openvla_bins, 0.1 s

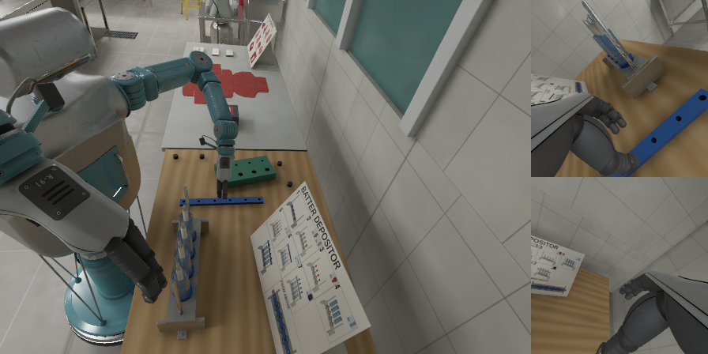R -174 98 327, -11 72 69, 91 35 -23, 96, tips 15 -12 123, 21 106 124, 4 106 125. L -162 47 1064, -11 72 69, -13 -70 71, 43, tips 15 -18 124, 24 -76 125, 6 -76 125. Base. Camera 856, 11 -72 -69

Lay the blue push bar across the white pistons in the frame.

128 128 128 128 128 128 255 128 128 128 128 128 128 128 128 128 128 134 134 128 128 128 115 128 128 128 128 128 128 128 128 128 128 128 128
